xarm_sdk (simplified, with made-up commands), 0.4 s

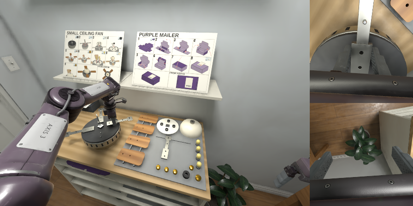R 434 -358 1055, 0 0 -100, 0 100 0, 110. L 608 471 943, 0 1 -100, -79 -62 0, 35. Base. Head 19 34. Camera 141 28 1493, 78 26 -57, 32 -95 0
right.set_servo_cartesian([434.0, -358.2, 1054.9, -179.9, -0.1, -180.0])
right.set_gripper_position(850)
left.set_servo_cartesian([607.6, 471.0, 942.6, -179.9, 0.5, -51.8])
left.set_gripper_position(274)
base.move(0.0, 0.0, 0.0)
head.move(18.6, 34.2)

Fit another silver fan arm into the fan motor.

right.set_servo_cartesian([434.0, -358.3, 1054.9, -179.9, -0.1, -180.0])
left.set_servo_cartesian([607.6, 470.8, 932.0, -180.0, 0.4, -51.8])
left.set_gripper_position(197)
